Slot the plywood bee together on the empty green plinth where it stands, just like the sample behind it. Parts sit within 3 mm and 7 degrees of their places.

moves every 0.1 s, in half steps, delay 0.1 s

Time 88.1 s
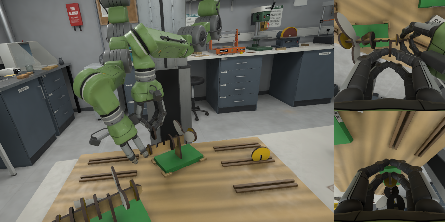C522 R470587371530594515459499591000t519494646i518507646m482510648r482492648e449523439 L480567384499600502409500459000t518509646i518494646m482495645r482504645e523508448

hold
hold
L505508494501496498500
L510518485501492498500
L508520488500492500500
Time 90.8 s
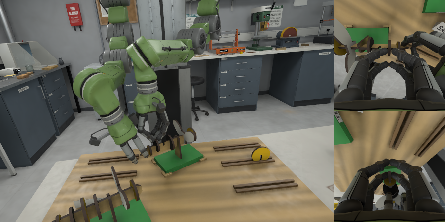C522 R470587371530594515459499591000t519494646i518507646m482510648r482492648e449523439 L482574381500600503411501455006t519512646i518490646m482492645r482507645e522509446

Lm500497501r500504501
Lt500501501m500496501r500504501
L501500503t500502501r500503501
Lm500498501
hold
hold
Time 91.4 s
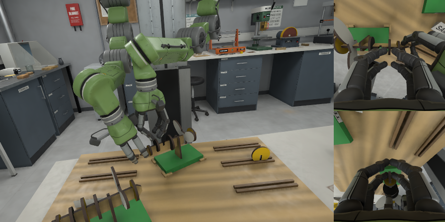C522 R470587371530594515459499591000t519494646i518507646m482510647r482492648e449523439 L482573381501600503411502455009t519512646i518488646m482488647r482512646e522509445

Lt500495500i500504500m500505500r500496500
hold
Lt500495500i500504500m500505500r500496500
Lt500495500i500504500m500505500r500496500
L501502503i500504500m500504500r500496500
L499508506t500497499i500504499m500505498r500496499
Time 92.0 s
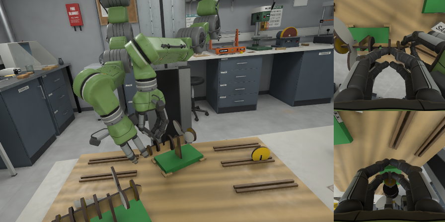C522 R470587371530594515459499591000t519494646i518507646m482510647r482492648e449523439 L482573381501600503411502455000t519506647i518492647m482493647r482508647e522509445

L497512505501500498500t500488494i500517492m500517491r500483492
L500512504t500491496i500513494m500513494r500487494
L503514504t500494497i500509496m500509496r500491496
L503518504501500498500
L503516504
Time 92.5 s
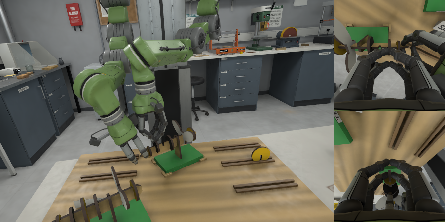C522 R470587371530594515459499591000t519494646i518507646m482510648r482492648e449523439 L481576382502600503411503455000t519505646i518493646m482495646r482506646e521509445

hold
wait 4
L504504502
L504506502
hold
hold
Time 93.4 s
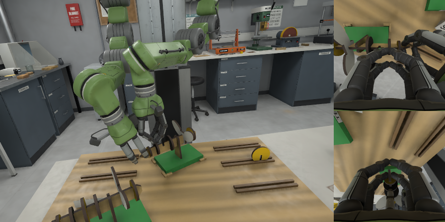C522 R470587371530594515459499591000t519494646i518507646m482510647r482492648e449523439 L481577382503600503411504455000t519505646i518493646m482495646r482506646e521510445

L505506503
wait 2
L505506503
L505508503
hold
L504506502
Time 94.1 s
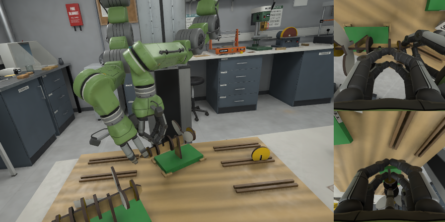C522 R470587371530594515459499591000t519494646i518507646m482509647r482491648e449523439 L481578382503600503411504455000t519505646i518493646m482495646r482506646e521510445

hold
hold
hold
L504500502t500495498i500508497m500508497r500493497
L501498498t500500499i500502498m500501498r500499498
Lt500506500i500495500m500495500r500505500
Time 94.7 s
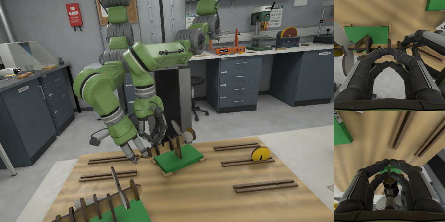C522 R470587371530594515459499591000t519494646i518507646m482509647r482491648e449523439 L481578381503600504411504455000t519505646i518493646m482494647r482507646e520510444

L502494501t500508500i500494500m500492500r500507500
L502470501t500507501i500493501
L506446501500496500500r500506501
L533440501500486500500i500498500r500503500
L563446501500478500500r500501500
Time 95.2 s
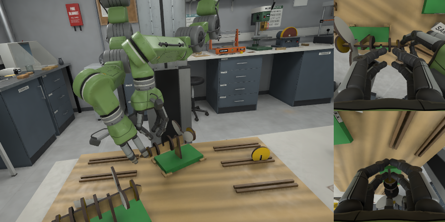C522 R470587371530594515459499591000t519494646i518507646m482509647r482491648e449523439 L482570381503600504412504452011t519513647i518486646m482487647r482514647e521508444

L588466500500474500500
L602488499500474500500r500499500
L609500498500476500500
L609504498498476499500
L609504498498474499500
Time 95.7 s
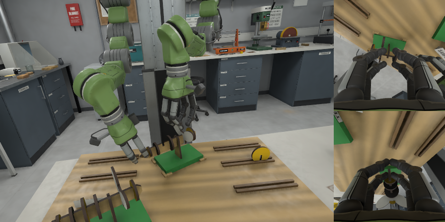C522 R470587371530594515459499591000t519494646i518507646m482509647r482491648e449523439 L510565380501600503427502432012t519514647i518486646m482486647r482514646e535509451

L608504500499474497500
L606504499499476497500e534500513
L606504499498476499500e533498510
L607502497498474499500
L606504499498474499500
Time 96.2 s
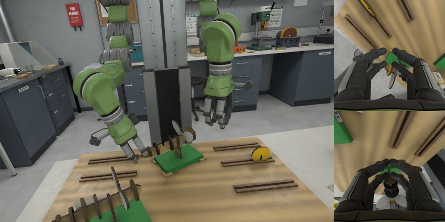C522 R470587371530594515459499591000t519494646i518507646m482509647r482491648e449522439 L539566379500600502446501416012t519514647i518486646m482486647r482513646e544510455

L606506499498474499500
L604514500499474497500
L590534499499472497500
L572556501498470499500
L540564501498476499500
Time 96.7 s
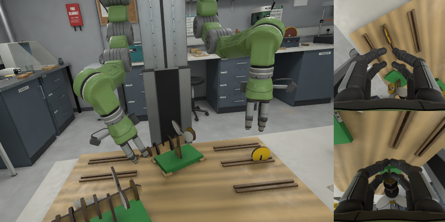C522 R470587371530594515459499591000t519494646i518507646m482509647r482491648e449522439 L564574379500600501469501405012t519514647i518486646m482486647r482513646e552514455

L511558501498484499500
L499536502498492499500
hold
hold
hold
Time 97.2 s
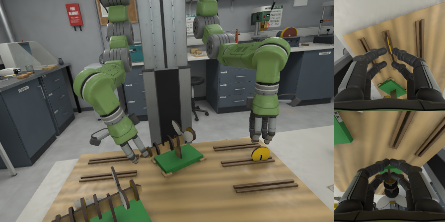C522 R470587371530594515459499591000t519494646i518507646m482509647r482491648e449522439 L566582379500600500476500403012t519514647i518486646m482486647r482513646e552517455

hold
L499500502
hold
L497500501
hold
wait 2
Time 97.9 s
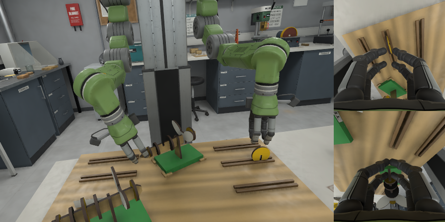C522 R470587371530594515459499591000t519494646i518507646m482509647r482491648e449522439 L566582379500600500476500403012t519514647i518486646m482486647r482513646e552517455

Rt500501499i500497499m500494497r500507497 L501504503500490500500t500504500i500496500m500496500r500505500
Rt500497500i500502500m500499499r500501498 L505508503500480500500
Rt500492500i500507500m500505499r500495498 L510512503498474499500t500504500m500496500r500504500
Rt500491501i500509501m500506500r500493499 L511516501498470499500
Rm500507500r500493500 L511526501500470500500
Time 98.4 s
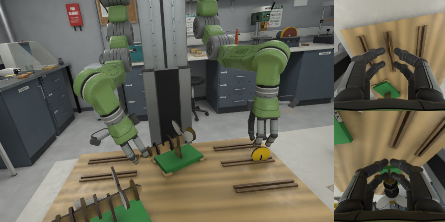C522 R470587371530594515459499591005t519489646i518510646m482511647r482489646e449522439 L567585379500600500492500400019t519518647i518483646m482483647r482518646e552518455

Rm500504500 L509532500500476500500
R498504499502498496500r500498500 L504534502500486500500
R498510499502494492500 L501528503
R496512500503492490500 L499516502
R496510500503492490500
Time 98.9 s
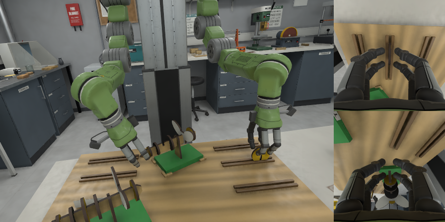C522 R470588371533593517456499590015t519484647i518516647m482516647r482484647e449522438 L569593379500600500507500400020t519518647i518482646m482482647r482518646e553521454

hold
hold
hold
hold
hold
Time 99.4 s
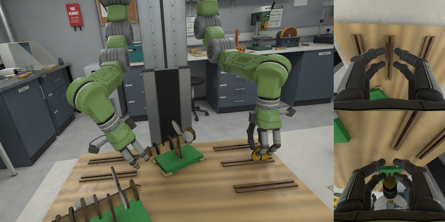C522 R470589371536591519454500589015t519484647i518516647m482516647r482484647e448521436 L569593379500600500506500400020t519518647i518482646m482482647r482518646e553521454

Rt500504500i500496500m500497500r500503500 Lt500496500i500502500m500503500r500498500
Rt500506500i500494500m500495500r500505500 Lt500494500i500504500m500505500r500495500
Rt500506500 Lm500505500
Rt500506500i500494500m500495500r500505500 Lt500494500i500504500m500505500r500495500
Rt500506500i500494500m500495500r500505500 Lt500494500i500504500m500505500r500495500
Ri500494500m500495500r500505500 Lt500494500i500504500m500505500r500495500
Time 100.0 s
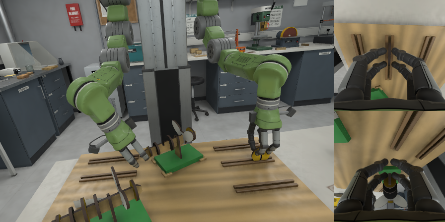C522 R470589371536591519454500589000t519493647i518509647m482511647r482490647e448521436 L568593379500600500506500400007t519510647i518487646m482488647r482512647e553521454

Rm500495500r500502500 Lt500494500i500504500m500505500r500495500
Rt500507497i500490495m500491496r500509496 Lt500499499i500505500m500501499r500495500
Rt500504497i500494496m500495497r500506497 Lt500498499i500501500m500502499r500499500
Lt500488494i500515493m500517492r500486493
Rr500505498 Lt500478488i500527484m500530483r500473483
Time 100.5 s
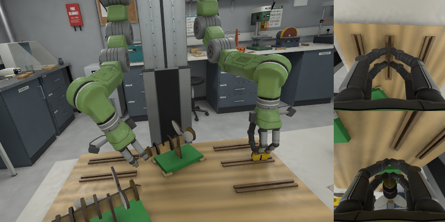C522 R470589371536591519454500589000t519494647i518507647m482509647r482491647e448521436 L568593379500600500506500400004t519508647i518489647m482489647r482509647e553521454

Ri500495498 Lt500472483i500536476m500538475r500464475
L499494502r500466476
R501494503498500504500t500503499 L499470502500502500500r500466477
R502488501496500507500i500496498 L498444504500506500500t500474484
R502486501496500507500 L495420504500512500500m500536476
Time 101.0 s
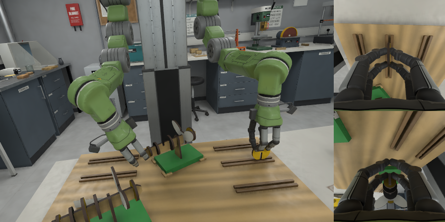C522 R470588371533593518454500589000t519494646i518507646m482510647r482491647e448521437 L568587379500600500504500400000t519506646i518490646m482491646r482507646e553519455

R504488502496500507500 L487406504500520500500
L459414506500526500500
R500496500 L431430507500530500500
L410450508502532501500
R499498502 L401464509502532501500
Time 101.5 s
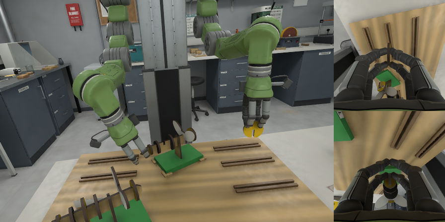C522 R470587371530594516454499589000t519494646i518507646m482510647r482491647e449521437 L555567380500600499480499402000t519506646i518490646m482491646r482507646e549513457

L400472511502532501500
Rt500502498 L400474511500532500500
L398474510500530500500
L400474511502530501500
L400476511501530503500
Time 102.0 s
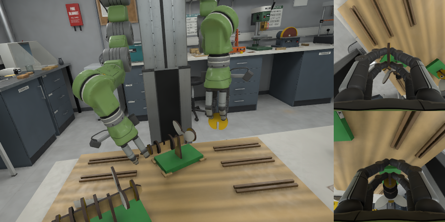C522 R470587371530594516454499589000t519494646i518507646m482510647r482491647e449521438 L530560382501600500455500411000t519506646i518490646m482491646r482507646e543511458

L400474511499530502500
L400474511499532502500
L400476511501532503500
L401480509502532501500
Re499502497 L405488509500532500500e460476482
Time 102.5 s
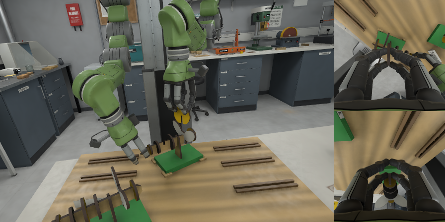C522 R470587371530594516454500589000t519494646i518507646m482510647r482491647e449521438 L500554384501600500429501430000t519506646i518490646m482491646r482507646e531506453

L420512511499534502500
L442536508499534502500
L470552505499528502500
L495554502499520502500
L504536502
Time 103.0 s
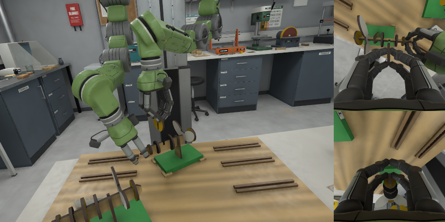C522 R470587371531594516454500589000t519494646i518507646m482510647r482491647e449522438 L486563385501600500412501452000t519505646i518490646m482491646r482507646e526507451

L504512502499504502500
hold
hold
Li500536476
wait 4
L504498502
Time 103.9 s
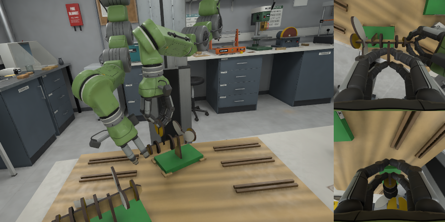C522 R470587371531594516454500589000t519494646i518507646m482510647r482491647e449521438 L486565385500600500411500454000t519506646i518490646m482491646r482507646e526508452

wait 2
Ri500497498
hold
Ri500497499 L502498501
L507504490
L512512477497498501500
L511516479
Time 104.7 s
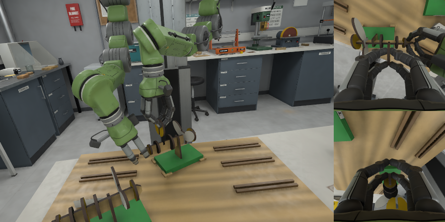C522 R470587371531594516454500589000t519494645i518507646m482510647r482491647e449521438 L487566384500600500412500453000t519506646i518490646m482491646r482507646e526508450

L506516488
L504518497
L502518501
L501520503
L501522503
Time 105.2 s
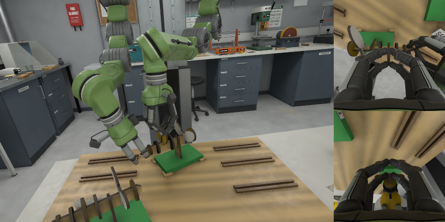C522 R470587371531594516454500589000t519494645i518507646m482510647r482491647e449522438 L488570381500600499412500453000t519506646i518490646m482491646r482507646e526510449

L502520501
L502520501
L502518501
L501514503
L503510504
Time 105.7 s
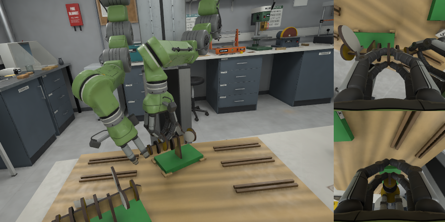C522 R470587371531594516454500589000t519494645i518507646m482509646r482491647e449522438 L488576381500600499412499453000t519506646i518490646m482492646r482507646e526512449

hold
hold
hold
hold
L502504501503502495500
L500502500507502490500
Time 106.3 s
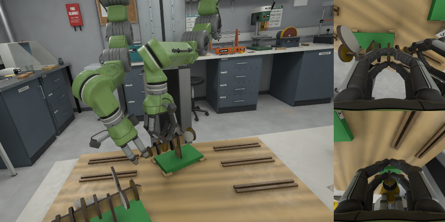C522 R470587371531594516454500589000t519494645i518507646m482509646r482491647e449522438 L488577381501600499412500453000t519506646i518490646m482492646r482507646e526512448

L498502499506500492500
L500504500504500493500t499475485i500536475r500467478
L502506501502500496500
L503510504
hold
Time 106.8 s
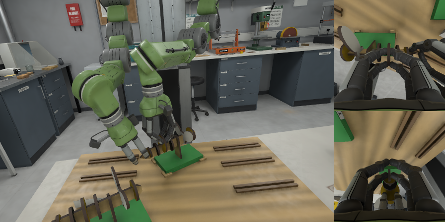C522 R470587371531594516454500589000t519494645i518507646m482509646r482490647e449522438 L487577380505600503412506453000t518506646i518490646m482492646r482507646e523509445

hold
hold
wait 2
L504506502502500496500
L502504501504500493500
L500504500504500493500
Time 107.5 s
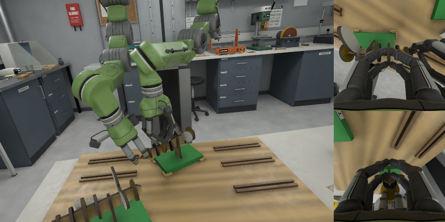C522 R470587371531594516454500589000t519494645i518507646m482509646r482490647e449521438 L487577380507600503412507453000t518506646i518490646m482492646r482507646e522509444

L500506500504500493500
L504508502
L504512505500500500500
hold
hold
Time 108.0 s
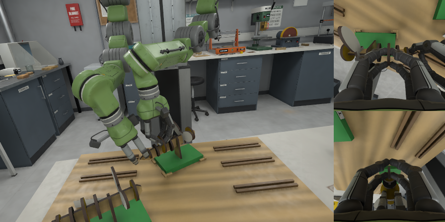C522 R470587371531594516454500589000t519494645i518507646m482509646r482490647e449521438 L487578380510599505412511453000t518506646i518490646m482492646r482507645e521508442

hold
L505512503
hold
hold
L504502505
L503496504
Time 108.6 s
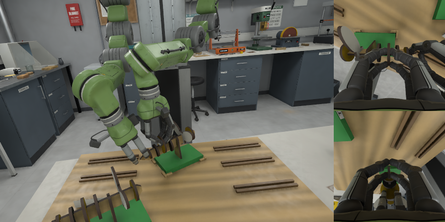C522 R470587371531594516454500589000t519494645i518507646m482509646r482490647e449521437 L487578380510599505412511453000t518506646i518490646m482492646r482507645e521508442

L502496501501498498500
L500500500502498496500
L500504500
Ri500496498 L502508501
L504512502
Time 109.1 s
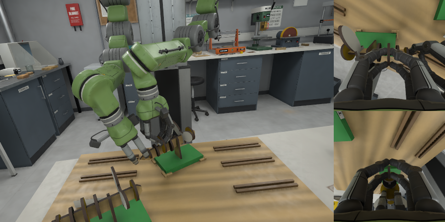C522 R470587371531594516454500589000t519494645i518507646m482509646r482490647e449521438 L487578379511599506413513453000t518506646i518490646m482491646r482507645e520507441

L504516502
L504516502503500499500t500475485m500535478
Lt500474483i500535477m500536476r500466477
hold
hold
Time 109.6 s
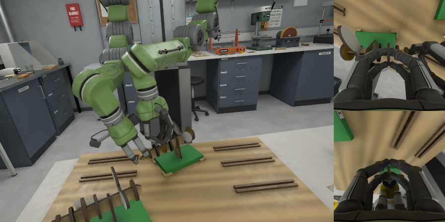C522 R470587371531594516454500589000t519494646i518507646m482508646r482489647e449521437 L486578379511599507413513453000t518505646i518490646m482491646r482507645e519507440

hold
Rt500501500i500498499m500497499r500505498 L505504503499502502500
Rt500496500i500503500m500502500r500501498 L507492504498502504500
Rt500491501i500509501m500506501r500496500 L508488506496502507500
Rt500490501i500510501m500507501r500494500 L510486507495502509500
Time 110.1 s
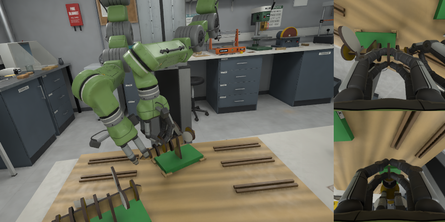C522 R470587371531594517454499589003t519490646i518509646m482510646r482489646e449522437 L487577380509599506412510454000t518505646i518490646m482492646r482507645e521508443

L510490507496502507500
R501498503
R500504500501498498500i500501500
R498508499504498493500
R498510499506500492500t500501500i500499500
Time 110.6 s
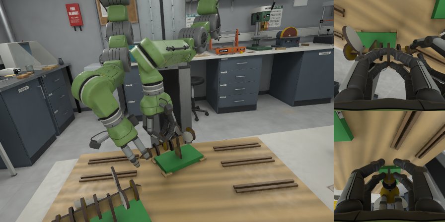C522 R470588371532593518453499588018t519483647i518517647m482516647r482484647e449521437 L488576380506600504411507454000t518505646i518490646m482492646r482507645e523509445

R499510497505500494500
R500506500502498496500
hold
hold
L501498503
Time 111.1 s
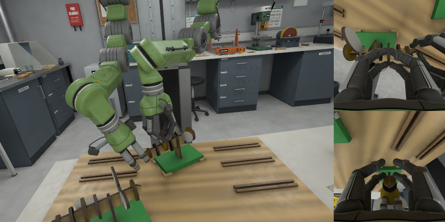C522 R470589370535591521452499588016t519484647i518516647m482516647r482484647e448521434 L488576380506600504411507454000t518505646i518490646m482492646r482507645e523509445

hold
hold
R500502500t500505500i500495500m500494500r500506500
R502504501
R501502503t500506500i500494500m500494500
Rt500506500i500494500m500493500r500506500
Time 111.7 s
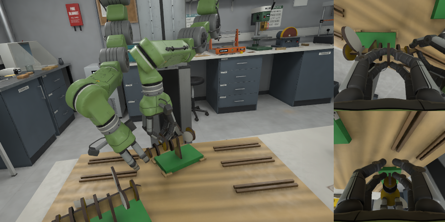C522 R470590370535591521452499588009t519488647i518513647m482512647r482487647e448521434 L488576380506600504411507454000t518505646i518490646m482492646r482507645e523509445

Rt500505500i500494500m500494500r500506500
Rt500505500i500494500m500498500r500501500
Rt500503499i500495498m500493497r500507497
Rt500510494i500484491m500481490r500518490
Rt500513492i500481488m500477487r500522488
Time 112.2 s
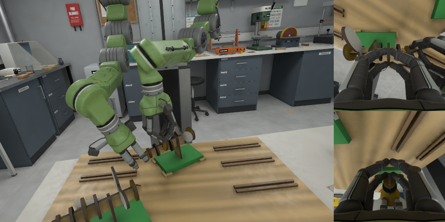C522 R470590370535591521452499588000t519494647i518507647m482509648r482490648e448521434 L488576380506600504411507454000t518505646i518490646m482492646r482507645e523509445

Rt500505497i500492496m500488494r500512495
R504494502498500504500t500501499i500498499m500494497r500506498 L504496505498500504500
R503490504496500507500t500500499i500499499 L506494505498500508500
R504486505496500507500 L508492506497500510500
R506488505496500507500 L508492506495500509500
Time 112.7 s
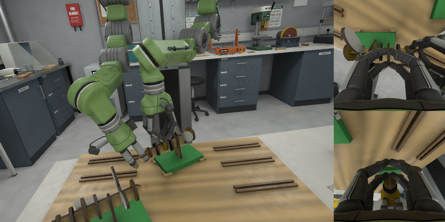C522 R470589370533592519452499588000t519493646i518506646m482509647r482491647e448521435 L488575380503600503411504454000t518505646i518490646m482492646r482507645e524509446

R504488505495500509500 L506494505
R504490505496500507500
R504492502498500504500
hold
R499498502i500497499
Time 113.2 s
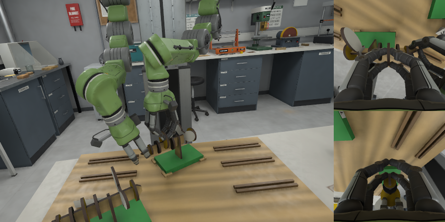C522 R471587371527595516452499588000t519493645i518507645m482509647r482491647e450521437 L489574381499600501411500454000t518505646i518490646m482492646r482507645e526511448

Rt500503499
hold
hold
Rt500502500 L501504503
L501510503498498499500
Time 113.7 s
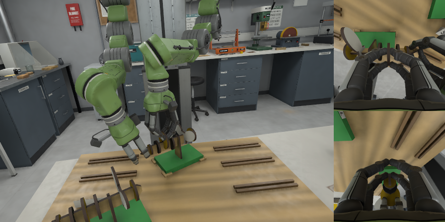C522 R470587371528595516452498588000t519493646i518507646m482509647r482491647e450521437 L489575381499600501411500454000t518505646i518490646m482492646r482507645e526511448

L501514503
L501514503
L501508503
hold
hold
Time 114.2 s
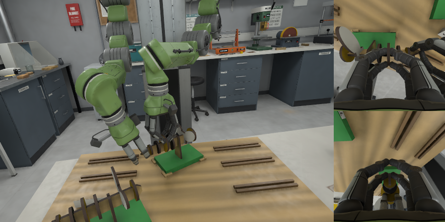C522 R470587371527595516452498588000t519494646i518507646m482509647r482491647e450521437 L489577381500600500411500454000t518505646i518490646m482492646r482507645e526512449

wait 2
Lt500487493i500519491m500520490r500481490
L501500503t500501500i500501500m500501500r500499500
Li500499500m500499500r500501500
Lt500501500i500499500m500499500r500501500
Lt500501499i500498499m500499499r500501499
L501496503t500502500i500498500m500499500r500501500
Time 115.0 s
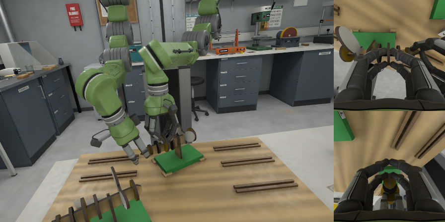C522 R470587371527595516452498588000t519494646i518507646m482509647r482491647e450521437 L489577381500600501411500454004t519508646i518488646m482489647r482509646e526512449

L501482503r500501500
L502468501t500501500i500499500m500499500r500501500
L502474501i500501500
Lt500502500i500502500r500501500
Lr500501500
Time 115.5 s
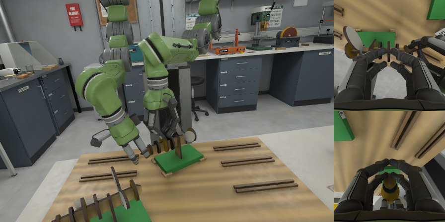C522 R470587371528595516452499588000t519494646i518507646m482509647r482491647e450521437 L489573381500600500411500454007t519510646i518487646m482488646r482510646e526511449

Lt500502500r500502500
hold
Lt500501500
Li500499501r500501501
hold
Lt500498500i500502500m500502500r500499500
Lt500496500i500505500m500504500r500495500
Li500506500
Lt500496500i500505500m500504500r500495500
Lt500496500i500505500m500504500r500495500
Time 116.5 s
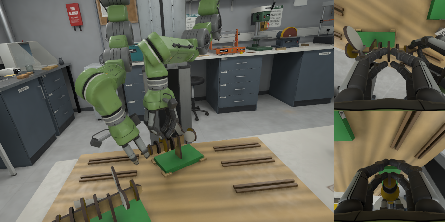C522 R470587371528595516452498588000t519494646i518507646m482509647r482491647e450521437 L489573381500600501411500454001t519509646i518492647m482491646r482509647e526510449

Lt500496500m500504500r500495500
L501500503t500497499i500506497m500505498r500495498
L504504502500496500500t500495498i500510496m500508497r500492497
L504510500499494502500t500496498i500508497m500506497r500494497
L504514502m500506498
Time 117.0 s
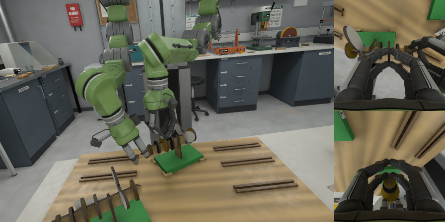C522 R470587371527595516452498588000t519494646i518507646m482509647r482491647e450521437 L489574381500600501412500452000t519506647i518494647m482493646r482506647e527511449

L503516504501500498500t500488494i500518491m500517492r500483491
Lt500479488i500530481m500529482r500471482
L501506503t500474483i500537473m500536474r500464474
Lt500474484m500535475
Lr500465475
